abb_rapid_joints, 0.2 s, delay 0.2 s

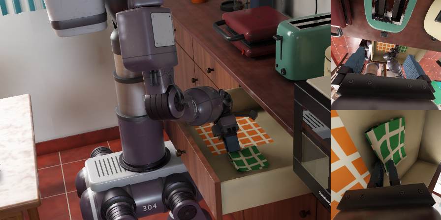R joints -3 21 -47 88 -19 -103 46, 286 -267 725, 1 -71 -71, 0 -71 71, 16. L joints 88 24 -75 86 -90 88 -101, 546 -77 1181, 0 0 -100, 0 -100 0, 94. Torso joints 362. Camera -241 -1704 1670, 19 87 -45, 96 -26 -10
T_ROB_R: MoveAbsJ [-2.9,21.1,-46.8,87.7,-19.0,-102.9,45.7], vmax, fine, tool0;
T_ROB_R: g_MoveTo 16.1;
T_ROB_L: MoveAbsJ [87.6,24.2,-74.8,86.1,-90.0,87.9,-101.4], vmax, fine, tool0;
T_ROB_L: g_MoveTo 94.0;
Set_torso [361.7];

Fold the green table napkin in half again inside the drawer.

T_ROB_R: MoveAbsJ [-2.7,21.0,-47.0,90.3,-17.9,-105.2,45.4], vmax, fine, tool0;
T_ROB_L: MoveAbsJ [87.5,24.2,-74.8,86.0,-90.0,87.9,-101.4], vmax, fine, tool0;
